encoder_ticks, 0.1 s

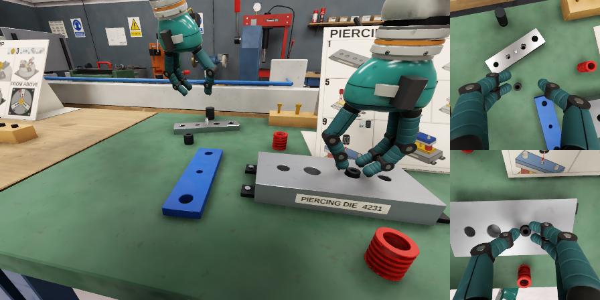R joints 91 13 -64 71 -109 89 -53, 494 108 909, 12 7 -99, 58 -81 1, 16, tips 0 -17 146, 12 15 147, -12 17 147. L joints 24 89 -4 118 -108 83 -35, 446 447 990, 40 15 -91, 34 -94 -1, 43, tips 0 30 145, 12 -30 146, -12 -30 146. Torso joints 470. Base. Head 46 26. Camera 171 66 1051, 63 65 -44, 72 -70 0
3088,2198,1318,2852,805,3065,1449,16,0,-17,146,12,15,147,-12,17,147,2324,3058,2003,3390,816,2994,1654,43,0,30,145,12,-30,146,-12,-30,146,470,0,0,2048,2570,2342

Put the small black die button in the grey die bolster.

3104,2207,1329,2866,819,3084,1458,30,0,-23,146,12,24,147,-12,24,147,2406,3015,1912,3282,903,3075,1573,43,0,31,145,12,-30,146,-12,-30,146,470,0,0,2048,2570,2342
